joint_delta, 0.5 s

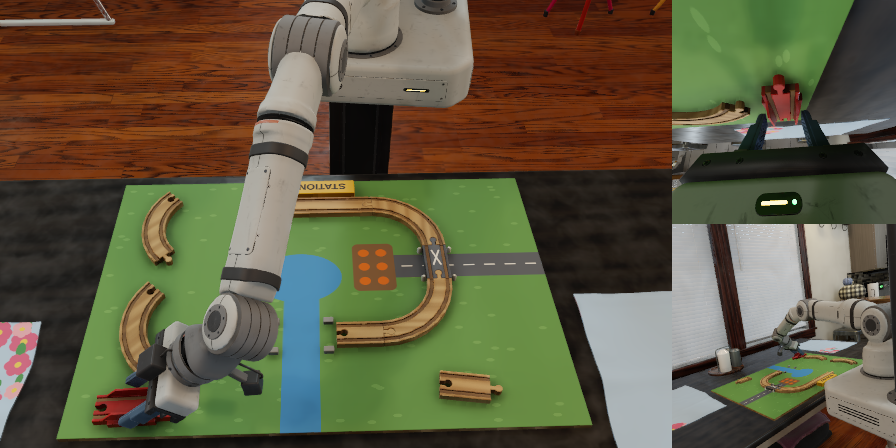R joints 8 78 41 127 -59 -78, 817 -257 37, 10 -70 -70, 99 14 0, 48. Torso joints 509. Camera 1204 45 828, -68 -6 -74, -8 100 0

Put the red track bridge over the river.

R500501498500499499480
